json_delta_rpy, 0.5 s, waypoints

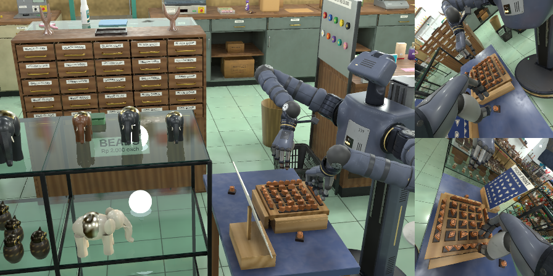R 405 -64 942, 1 2 -100, 73 68 2, 17, tips 14 31 124, 24 63 126, 6 63 125, -10 40 66, -22 40 59. L 461 236 980, 0 0 -100, 17 98 0, 19, tips 15 -30 124, 23 -64 125, 6 -64 125, -10 -40 66, -22 -39 59. Camera 1412 1379 1828, -38 -83 -41, -91 42 0

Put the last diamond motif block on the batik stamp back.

{"right": {"position": {"x": 8.4, "y": -109.8, "z": 33.6}, "rotation": {"roll": -1.3, "pitch": 0.3, "yaw": 0.0}, "thumb": {"thumb_x": 0.1, "thumb_y": 0.1, "thumb_z": 0.1}, "index": {"index_x": -0.2, "index_y": -0.2, "index_z": -0.3}, "middle": {"middle_x": 0.0, "middle_y": -0.7, "middle_z": 0.0}, "ring": {"ring_x": 0.0, "ring_y": -0.5, "ring_z": 0.0}, "little": {"little_x": 0.6, "little_y": -0.5, "little_z": 0.5}}, "left": {"position": {"x": 0.0, "y": -0.3, "z": 0.3}, "rotation": {"roll": 0.1, "pitch": 0.0, "yaw": 0.0}, "thumb": {"thumb_x": 0.1, "thumb_y": -0.2, "thumb_z": 0.1}, "index": {"index_x": 0.0, "index_y": 0.4, "index_z": 0.1}, "middle": {"middle_x": 0.0, "middle_y": -0.1, "middle_z": 0.0}, "ring": {"ring_x": 0.0, "ring_y": -0.1, "ring_z": -0.5}, "little": {"little_x": 0.2, "little_y": 0.1, "little_z": 0.0}}}
